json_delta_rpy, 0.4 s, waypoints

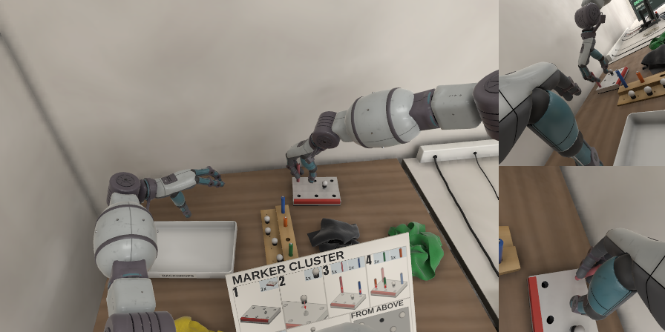R 867 -106 75, -6 -18 -98, 85 51 -15, 33, tips 22 31 153, 30 84 154, 6 86 154. L 823 250 121, 16 -47 -87, -27 83 -49, 119, tips 21 14 152, 30 -130 154, 6 -130 154. Base. Camera 28 240 931, 73 -14 -66, -24 -97 -6

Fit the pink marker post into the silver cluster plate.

{"right": {"position": {"x": 0.4, "y": -0.9, "z": -6.1}, "rotation": {"roll": -0.5, "pitch": 0.1, "yaw": 0.0}, "grip": 0.29, "index": {"index_x": -4.0, "index_y": 6.1, "index_z": 1.0}, "middle": {"middle_x": 2.1, "middle_y": -3.3, "middle_z": -0.9}}, "left": {"position": {"x": 0.8, "y": -0.3, "z": -0.2}, "thumb": {"thumb_x": 0.0, "thumb_y": -0.1, "thumb_z": 0.0}, "middle": {"middle_x": 0.0, "middle_y": 0.1, "middle_z": 0.0}}, "base": {"forward": 0.0, "left": -0.1, "turn_left": 0.0}}
